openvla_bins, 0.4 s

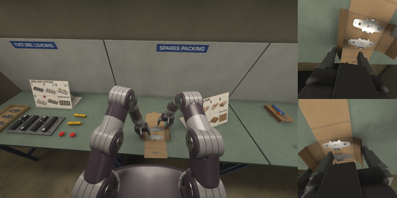R 132 216 853, -16 71 68, 99 13 10, 94. L -34 280 795, 21 72 67, 98 -14 -16, 68. Base. Camera 1703, 0 -72 -70

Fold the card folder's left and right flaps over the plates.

101 125 126 129 109 148 255 150 125 124 128 164 89 184 128 128 128
